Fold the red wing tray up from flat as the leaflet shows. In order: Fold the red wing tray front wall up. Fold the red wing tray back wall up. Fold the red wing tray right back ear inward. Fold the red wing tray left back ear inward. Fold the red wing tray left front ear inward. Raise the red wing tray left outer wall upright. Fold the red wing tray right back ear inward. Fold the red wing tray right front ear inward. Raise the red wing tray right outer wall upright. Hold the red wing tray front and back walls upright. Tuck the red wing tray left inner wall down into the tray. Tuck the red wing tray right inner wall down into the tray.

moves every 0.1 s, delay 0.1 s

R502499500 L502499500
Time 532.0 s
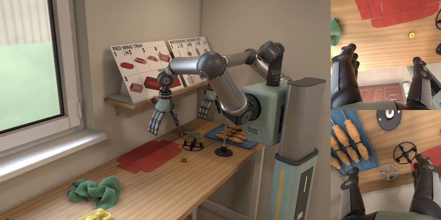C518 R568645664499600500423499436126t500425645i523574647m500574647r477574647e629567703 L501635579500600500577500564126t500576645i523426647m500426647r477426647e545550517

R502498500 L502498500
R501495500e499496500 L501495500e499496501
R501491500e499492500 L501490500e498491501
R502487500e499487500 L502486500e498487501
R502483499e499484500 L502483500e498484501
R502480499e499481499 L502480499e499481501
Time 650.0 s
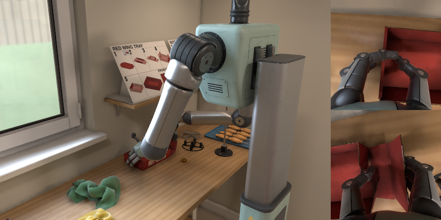C518 R497689641469590531570500571049t500466645i523533646m500533646r477533647e593622577 L461686594453579539562499578059t500531645i523514624m500454647r477469647e494617485

R493497491
R494493492 Li500496506
R494490492m500497500 Li500498504
R493487492501500501500t500502500m500497500 Li500501503
R492487490t500506500i500497500m500495500r500494499 Li500502502
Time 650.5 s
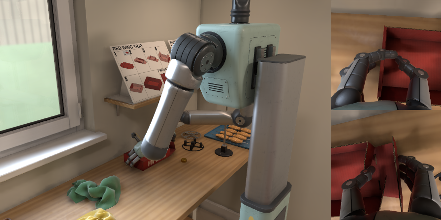C518 R495686638469590531570500571055t500466645i523535647m500538647r477538647e592622577 L461686594452579538562499578059t500531645i523513626m500454647r477469647e494617485

R490489487501499502500t500510498i500494499m500491499r500490498 Li500504501
R489491486502500503500t500514497i500492499m500489499r500487498 Li500504500
R491493487503500503500t500507498i500495499m500493499r500494499 Li500502500
R491495488502500502500t500492502i500503501m500499500r500502501 Li500499500
R491498488501500501500r500504501 Li500495501
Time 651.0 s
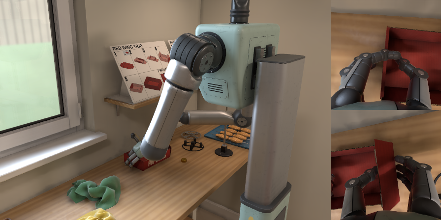C518 R490681631465587535570500571036t500477643i523528646m500530646r477529646e593622577 L461686593453579539562499578059t500531645i523518623m500454647r477469647e494617484

R492499491r500504501 Li500492502
R496500495i500502500m500501500r500502500 Li500492503
Li500491506
Rr500498500 Li500492508
Rm500498500 Li500495507
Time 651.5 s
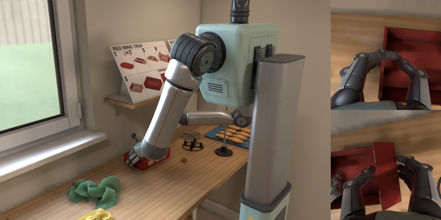C518 R488680629465587535570499571050t500466645i523533647m500534647r477536647e592622577 L461686594453579539563499578059t500531645i523513622m500454647r477469647e494617485

Rr500497500 Li500498505
R501499500m500497500r500496500 Li500501503
R505498505 Li500503502
R509496510r500495499 Li500503501
R513492514e509501503 Li500502502
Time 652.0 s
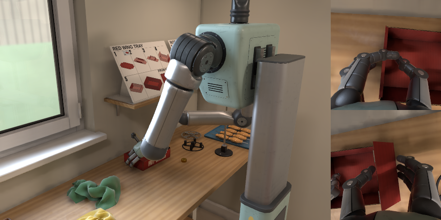C518 R489680630465587535570499571049t500466645i523533647m500533647r477534647e593622577 L461686594453579538562499578059t500531645i523516623m500454647r477469647e494617485

R515488517r500499500e509501503 Li500498504
R516483519m500501500e508500501 Li500494506
R515480517500499501500m500501500r500501500e507501496 Li500490508
R512475510501496505500e510502485 Li500490507
R511472506501493509500e507503472 Li500490506
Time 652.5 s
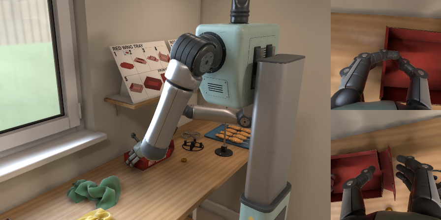C518 R496671639463586535569501572049t500466645i523533647m500533647r477532647e598622577 L461686594453579539562499578059t500531645i523516624m500454647r477469647e494617484

R514478510498493511500e493503463 Li500490506
R517489518495494511500 Li500492505
R520500522493495510500 Li500495504
R520505523491496509500 Li500499502
R517506518492497507500 Li500503501
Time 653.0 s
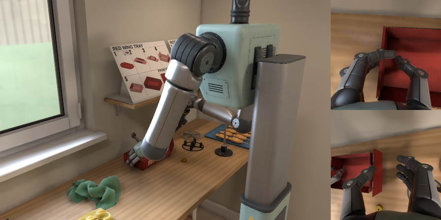C518 R505664647443579524559519579049t500466645i523533647m500533647r477533646e589623561 L461686594453579539562499578059t500531645i523511626m500454647r477469647e494617485

R512503513494497505500 Li500506500
R507501507 Li500506499
Li500503501
Li500500503
Li500496504
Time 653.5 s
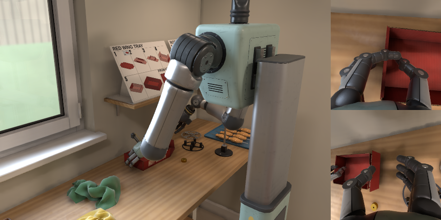C518 R509666651438577516555528579049t500466645i523533647m500533647r477533646e579620565 L461686594453579538562499578059t500531645i523519623m500454647r477469647e493617484

Li500491506
Li500492504
R501500501 Li500492503
Li500492503
Li500491505
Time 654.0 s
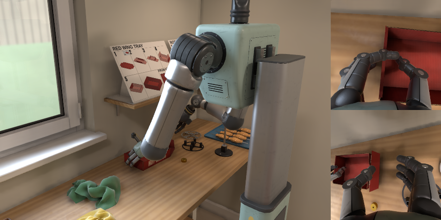C518 R509666652438577516555528579049t500466645i523533647m500533647r477533646e579620565 L461686594453579539562499578059t500531645i523515623m500454647r477469647e494617485

R500499500 Li500492508
Li500495506
Li500499504
Li500502502
R500504499t500503500i500498500m500497500r500498500 Li500505500
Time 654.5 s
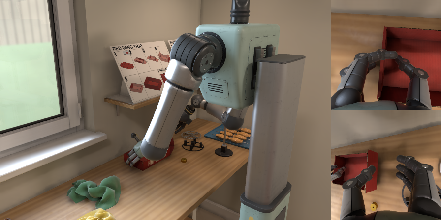C518 R509666652438577516555528579049t500466645i523533647m500533647r477533646e579620566 L461686594453579539562499578059t500531645i523513624m500454647r477469647e494617485

R500516499499500502500t500506500i500495500m500495500r500495500 Li500505500
R499526498498499503500m500495500 Li500503502
R498529497498499502500t500506500i500495500m500495500r500495500 Li500499504
R495525494498499501500t500506500i500495500m500495500r500495500 Li500494506
R490516487497499501500i500495500m500495500r500495500 Li500490507
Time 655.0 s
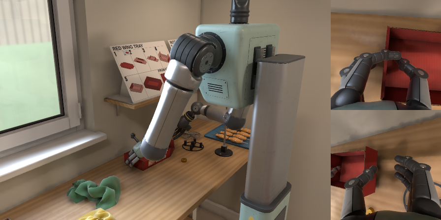C518 R508677651436575513553532579038t500472645i523528647m500527647r477527647e581621567 L461686594453579539562499578059t500531645i523519623m500454647r477469647e494617484

R485505481497499502500t500504499i500498500m500498500r500499500 Li500491505
R482498479496499502500t500501500e496499494 Li500491504
R482496479496499501500i500498500m500499500r500499500e501500498 Li500491504
R482496480r500498500e506501497 Li500492505
R484497481t500499500e509502496 Li500493507
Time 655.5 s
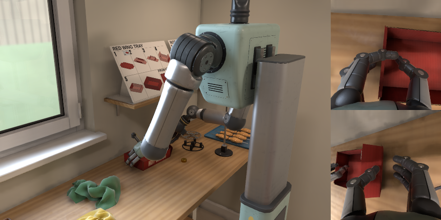C518 R500678641434575507551538577030t500476645i523524647m500524647r477525647e581621565 L461686594453579539563499578059t500531645i523514623m500454647r477469647e494617485

R485499482e508502497 Li500495506
R487502484e504501496 Li500498504
R490505487 Li500500503
R492507490502500499500 Li500502502
R496504495507503495500 Li500502502
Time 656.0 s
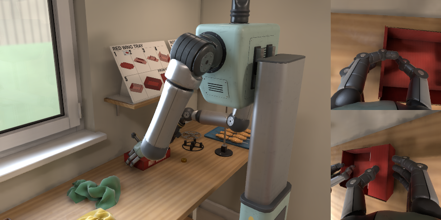C518 R493680633434575507551538577030t500476645i523523647m500523647r477523646e584621562 L461686594453579539562499578059t500531645i523515623m500454647r477469647e494617485

R498501498512505492500 Li500500503
R499500498514506490500 Li500497505
R499500497515506490500 Li500494507
R500500497514506490500 Li500491508
R501500498512505491500 Li500490507
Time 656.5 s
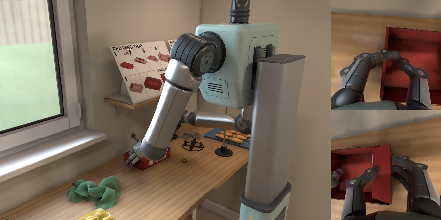C518 R492681632448580530562511578030t500475645i523523647m500523647r477523646e593623559 L461686594453579539562499578059t500531645i523517624m500454647r477469647e494617485

R501500499508503494500 Li500491505
Li500491504
Li500492503
Li500493504
Li500495506
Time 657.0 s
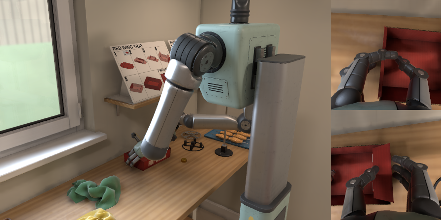C518 R492681632455580539565500576030t500475645i523523647m500523647r477523646e596623563 L462686594453579539563499578059t500531645i523513623m500454647r477469647e494617485

Li500497505
R499500499 Li500500504
Li500501503
Rt500501500 Li500502503
Li500500504
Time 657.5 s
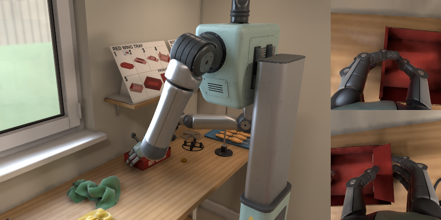C518 R492681632455580539565500576031t500475645i523523647m500523647r477523646e595623563 L461686594453579539562499578059t500531645i523516623m500454647r477469647e494617485

Li500497505
Rt500503500i500497500m500496500r500505500 Li500493505
Rt500512500i500487497m500490500r500506500 Li500491505
Rt500514500i500485495m500491500r500506500 Li500492504
Rt500514499i500485494m500490499 Li500491504
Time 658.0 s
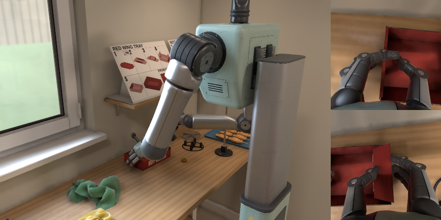C518 R492681632455580539565500576023t500480645i523516646m500520647r477527647e595623563 L461686594453579539562499578059t500531645i523516624m500454647r477469647e494617485

Rt500514498i500486494m500490498 Li500491505
Rt500509498i500486493m500492497 Li500492506
Rt500502498i500487492m500495497 Li500494507
Rt500493499i500487492m500498497 Li500497505
Li500499504
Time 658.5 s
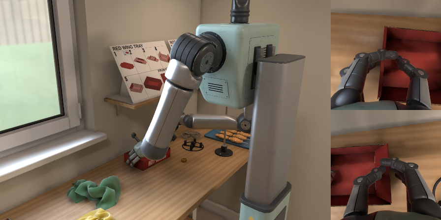C518 R492681632455580539565500576007t500490644i523496635m500515646r477529647e595623563 L462686594453579539563499578059t500531645i523513624m500454647r477469647e494617485

Li500501503
Rt500491502i500496495m500504502 Li500502502
Rt500490503i500497495m500506503 Li500500503
Rt500489503 Li500498504
Ri500498496 Li500495506
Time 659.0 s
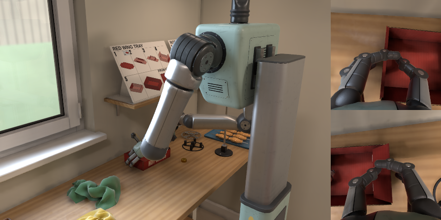C518 R492681631455580539565500576023t500479645i523487628m500520648r477529647e595623563 L461686594453579539562499578059t500531645i523518623m500454647r477469647e494617485

R500503500t500498501m500498499 Li500491507
R500507500t500506499 Li500490507
R500509500t500513497 Li500491505
R500510500t500518495m500496499 Li500491505
R501508500t500519493m500495498 Li500492504
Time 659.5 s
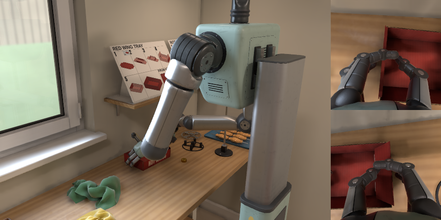C518 R492684632455580539565500576023t500480646i523486625m500521647r477529647e595623563 L461686594453579539563499578059t500531645i523514624m500454647r477469647e494617485

Rt500517493m500492497e502501503 Li500492505
Rt500512495m500491497 Li500493506
R501499500t500503498 Li500495506
R501499500t500494501m500492498 Li500498505
R501501500t500486503m500493499 Li500500504
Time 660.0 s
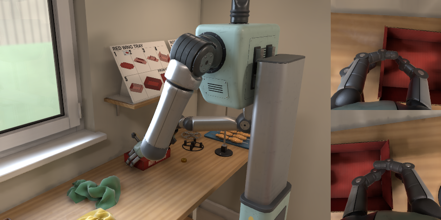C518 R492685632455580539565500576009t500490642i523486625m500517646r477529647e595623564 L462686594453579539563499578059t500531645i523514624m500454647r477469647e494617485

R500503499t500492503m500501501 Li500500503
Rt500490503m500504501 Li500500504
Rt500493503m500506501 Li500497505
Rt500495502m500505501 Li500495506
R500501500t500500501i500500499m500501500 Li500492506
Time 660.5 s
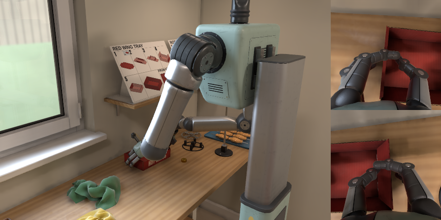C518 R492686631455580539565500576025t500477646i523486625m500520647r477529647e595623564 L461686594453579539562499578059t500531645i523517624m500454647r477469647e494617485

Rt500506499m500498500 Li500491506
R501501501t500511497m500497499 Li500491505
R501503500t500514495 Li500491504
R501504500t500515493i500502502m500496499
Rt500513493i500503504m500494499 Li500492505
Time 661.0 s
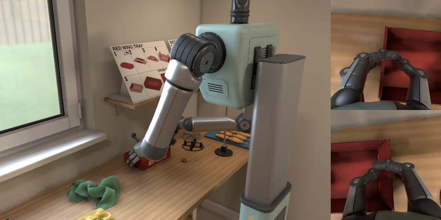C518 R492686631454580539565500576018t500484645i523484623m500520647r477529647e595623564 L461686594453579539563499578059t500531645i523514623m500454647r477469647e494617485

Rt500508495i500505506m500493498 Li500493507
Rt500502498i500506507m500492498 Li500495506
Rt500498502i500508508m500491498 Li500497505
Rt500517494i500509508m500486496 Li500499504
Ri500510507 Li500500504
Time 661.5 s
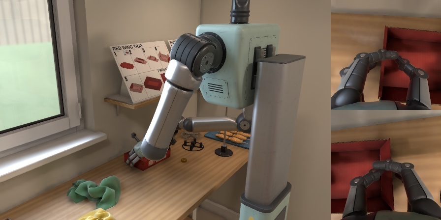C518 R491686631454580540565499576014t500488642i523484625m500519647r477529647e595623564 L461686594453579539563499578059t500531645i523514624m500454647r477469647e494617485

hold
R502503502t500512495i500509505m500485495
Rt500510495i500508504m500484494 Li500495506
Ri500508503m500483494 Li500492506
Ri500507503 Li500490506
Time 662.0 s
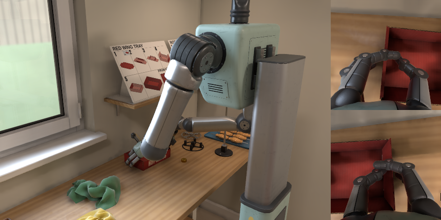C518 R491686631454580540565499576009t500494642i523486624m500520647r477529647e594623564 L461686594453579539562499578059t500531645i523517624m500454647r477469647e494617485

Li500491505
Li500491505
Li500491506
hold
Li500492508
Li500494507
R502505502501500499500 Li500495506
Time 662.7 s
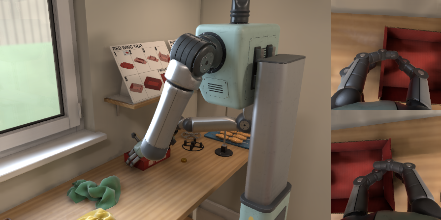C518 R491686631454580540565499576008t500494642i523486623m500520647r477529647e594623564 L462686594453579539563499578059t500531645i523514624m500454647r477469647e494617485

R502509502503500497500 Li500496505
R502512501504501495500 Li500497505
R503515501505501494500i500500503
R503517501504500495500i500498502
R503518501502500496500i500497501 Li500496503
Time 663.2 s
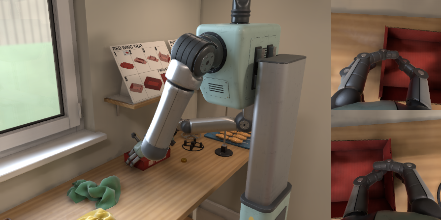C518 R491687631459578546565490575006t500495641i523485621m500519647r477529647e593623566 L462686594453579539563499578059t500531645i523515625m500454647r477469647e494617485

R503516501500500497500i500501504
Ri500507508 Li500495502
Ri500510510 Li500494502
hold
Li500493504
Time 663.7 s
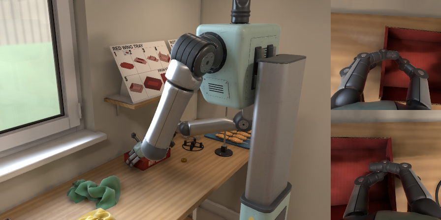C518 R491689632461578549565485575001t500499639i523479618m500517646r477529647e592623567 L461686594453579539563499578059t500531645i523515623m500454647r477469647e494617485

R503514500 Li500493506
R503518500 Li500494507
R503519500 Li500496506
R504518500i500507506 Li500498505
Ri500510509 Li500499504
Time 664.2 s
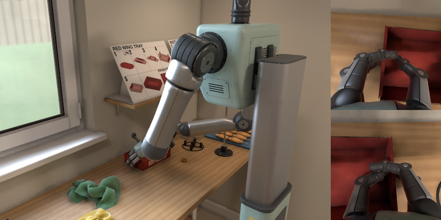C518 R491689632461577550565485575001t500499639i523479619m500518646r477529647e592623567 L462686594453579539563499578059t500531645i523513624m500454647r477469647e494617485

Ri500511510 Li500500503
R504518500
Rt500484503m500510500r500502500
Rt500485502m500512502 Li500497503
Ri500511510m500514502 Li500495502
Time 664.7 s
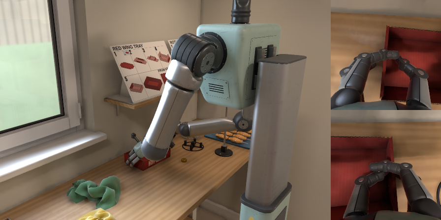C518 R491689631461577550565485575003t500499639i523480619m500520646r477530647e592623567 L461686593453579539563499578059t500531645i523516625m500454647r477469647e494617485

Rt500483502i500511510m500515502 Li500494502
Rt500483502i500511510m500512500 Li500492503
Rt500486502m500510499r500498501 Li500491504
Rt500492501i500511510m500509498r500497501 Li500491506
Rr500496501 Li500492508
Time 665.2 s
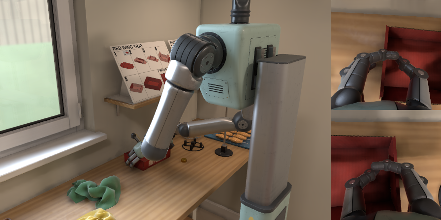C518 R490690630461577550564484575046t500475643i523482621m500539648r477532646e591623566 L461687594453579539563499578059t500531645i523514622m500454647r477469647e494617485

Rr500495501 Li500495506
Ri500511509r500494500 Li500498505
Ri500511509r500493499 Li500500504
Rr500492499 Li500501503
Li500501503
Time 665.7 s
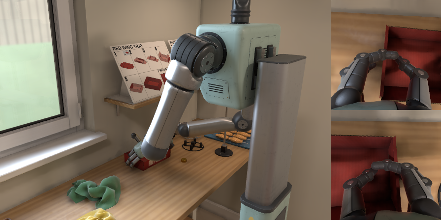C518 R490690630461578550564484575056t500472643i523483623m500545647r477532647e591623567 L462686593453579539563499578059t500531645i523515623m500454647r477469647e494617485

R506510504i500511509r500492498 L500503500i500499504
R503500504i500511509r500491498 L500497500i500496505
R502488504i500511509r500494498 L500489501i500493506
R501477503i500509506r500501500e505499504 L501478501i500491505
R500470499i500503500r500505501 L502471500i500495501
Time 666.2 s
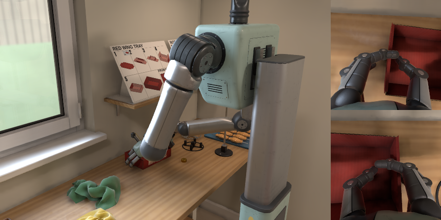C518 R491688632462579548564484575056t500472643i523490629m500545647r477526646e592623567 L461685594453580538563500578059t500531645i523514627m500454647r477469647e493618484

R501470497t500498501i500495495 L502471498i500501497e491496496
R501478498i500493494 L501479498i500504496
R500490500t500497501i500493495 L500490500
Rt500498501 Li500503498
R500500500
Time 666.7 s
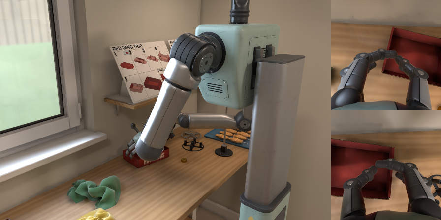C518 R491676631462579548564486575057t500470644i523488626m500545647r477531647e594623568 L461673593453580538563500578059t500531645i523513626m500454647r477469647e490616482

hold
hold
hold
R501499499
hold
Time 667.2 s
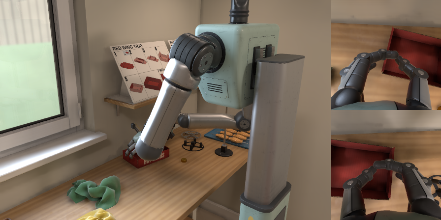C518 R491676631462579548564486575059t500469645i523486625m500545647r477531647e594623568 L461673594453580538563500578059t500531645i523514625m500454647r477469647e490616482

hold
R509487500499500501500t500498500i500521514m500486500r500501500 L503485487t500502500i500478515m500514500
R517474500498500501500t500494500i500548521m500490500r500505500 L506472474t500506500i500452522m500511500r500496500
R528475500497500503500t500491500i500541518m500495500r500508500 L508474461t500509500i500460518m500506500r500492500
R536482500496500504500t500490500i500536509m500504500r500509500 L509482454t500511500i500463509m500497500r500490500e485491459
R540486501495500504500i500521503 L508488459t500508500i500479502e487490464
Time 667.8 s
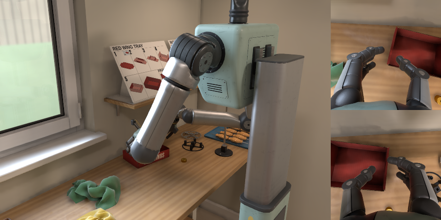C518 R497668632460579545565490576054t500465645i523520644m500536647r477534647e600623566 L463665584453580538563500578053t500535645i523480645m500464647r477466647e486615472

R538487502495500504500 L506492471r500496500e491492475
R531491502496500503500 L503497485499500499500e496496488
R523493502498500502500 Le499499496
R512496501
hold
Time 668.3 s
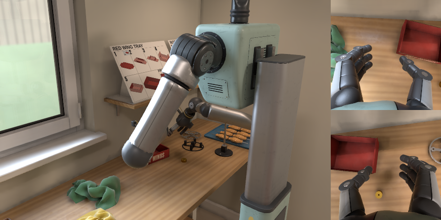C518 R515662632455580539565499576065t500458645i523540647m500541647r477540647e610622551 L465661571454580538563500578065t500542645i523460647m500460647r477459647e482611460

hold
hold
hold
hold
hold
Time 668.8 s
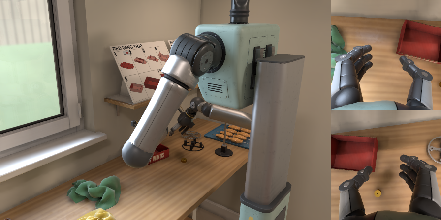C518 R515662632455580539565499576065t500458645i523541647m500541647r477540647e611622551 L465661571454580538563500578065t500542645i523459647m500460647r477459647e482611460

hold
hold
hold
hold
hold
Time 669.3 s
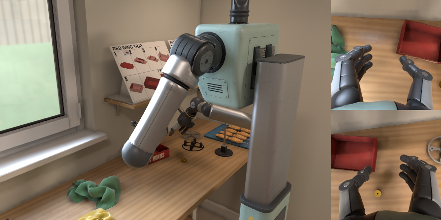C518 R515662632455580539565499576065t500458645i523541647m500541647r477540647e611622551 L465661571454580538563500578065t500542645i523459647m500460647r477459647e482611460

done
